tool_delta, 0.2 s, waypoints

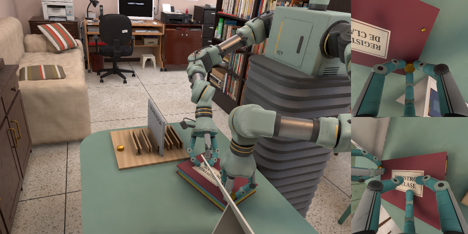R 133 514 688, 5 74 -67, -6 67 74, 30, tips 0 -23 146, 20 12 147, -20 11 147. L 196 520 554, 0 100 0, 100 0 -5, 20, tips 0 18 146, 16 -8 146, -15 -9 145. Base. Camera 567, 3 46 89, 100 -7 0

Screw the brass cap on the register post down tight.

R499505504499499500512t500500500i504507502m492509503 L500500499500500545486t500495498i493504497m506504498 B500500500
